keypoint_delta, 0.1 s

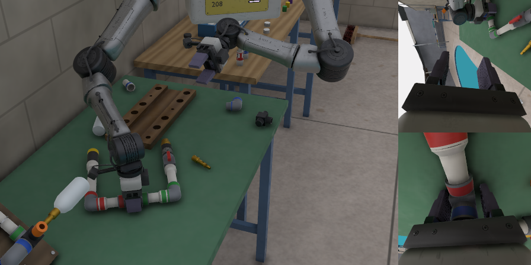R -205 893 1066, -1 100 1, -16 -1 99, 53. L -15 627 1319, -51 37 -78, 30 92 24, 53. Base. Camera 1730, -1 53 84, 100 3 0

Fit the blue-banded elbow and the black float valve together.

R500490500 L500500500 B500500500
